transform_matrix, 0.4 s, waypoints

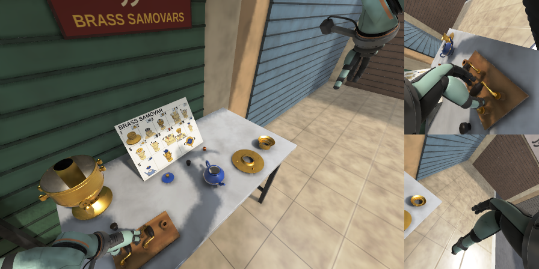R 520 -440 534, 1 0 -100, 50 -87 1, 81, tips 13 -10 103, 18 89 104, 3 90 105. L 340 212 62, 10 11 -99, -52 85 5, 42, tips 13 -12 105, 20 -67 105, 5 -67 105. Base. Camera 131 -9 693, 77 -9 -63, -10 -99 1
right matrix: 0.866 0.501 0.008 0.520 0.501 -0.866 -0.003 -0.440 0.005 0.006 -1.000 0.534; gripper: 0.081; thumb: 0.013 -0.010 0.103; index: 0.018 0.089 0.104; middle: 0.003 0.090 0.105
left matrix: -0.847 -0.523 0.096 0.340 -0.513 0.851 0.112 0.212 -0.140 0.045 -0.989 0.062; gripper: 0.042; thumb: 0.013 -0.012 0.105; index: 0.020 -0.067 0.105; middle: 0.005 -0.067 0.105
base: 0.000 0.000 0.000

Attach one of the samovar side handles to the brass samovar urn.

right matrix: 0.866 0.500 0.008 0.520 0.501 -0.866 -0.003 -0.440 0.006 0.007 -1.000 0.534
left matrix: -0.846 -0.524 0.096 0.340 -0.514 0.851 0.112 0.212 -0.140 0.046 -0.989 0.062; gripper: 0.030; thumb: 0.013 -0.020 0.104; index: 0.020 -0.060 0.104; middle: 0.005 -0.061 0.104
